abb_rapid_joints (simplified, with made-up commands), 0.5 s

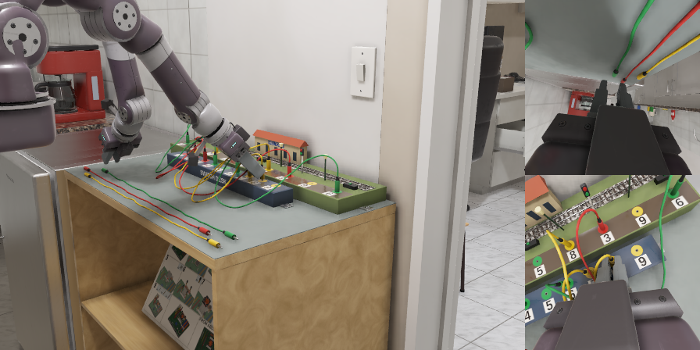R joints -12 30 88 24 -94 19 116, 594 -148 62, 65 -19 -73, -28 -96 0, 9. L joints -17 45 46 79 -63 52 -13, 392 249 52, -2 74 -67, -100 -2 1, 21. Torso joints 824. Base. Camera -167 -1174 408, 58 77 -27, 80 -61 -1
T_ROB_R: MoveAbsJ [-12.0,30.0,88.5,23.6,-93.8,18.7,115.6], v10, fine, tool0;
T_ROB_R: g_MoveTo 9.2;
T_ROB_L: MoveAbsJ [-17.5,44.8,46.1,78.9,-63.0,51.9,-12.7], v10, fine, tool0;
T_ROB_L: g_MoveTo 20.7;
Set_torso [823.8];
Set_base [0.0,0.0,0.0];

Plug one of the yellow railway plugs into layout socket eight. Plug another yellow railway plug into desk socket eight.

T_ROB_R: MoveAbsJ [-11.7,33.3,86.6,23.2,-93.0,18.1,114.9], v30, fine, tool0;
T_ROB_R: g_MoveTo 0.0;
T_ROB_L: MoveAbsJ [-17.4,45.1,45.9,78.7,-62.9,52.0,-13.0], v10, fine, tool0;
Set_base [-0.1,-0.2,0.0];
